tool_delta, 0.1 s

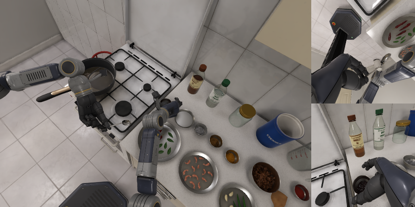R 117 758 442, -14 71 69, 98 0 20, 87, tips 14 -4 125, 24 98 126, 7 98 125, -10 40 66, -21 39 60. L -133 588 230, 66 3 -75, 24 -95 17, 0, tips 16 -39 124, 23 -54 125, 6 -51 125, -10 -43 56, -22 -42 51. Camera 815, 7 87 49, 100 -8 0

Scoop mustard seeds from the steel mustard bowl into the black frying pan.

R490499510500500500501t500501500i500500500m500500500r500500500l500500500 L500500500t500490497i499505498m500505498r500500500l501500500
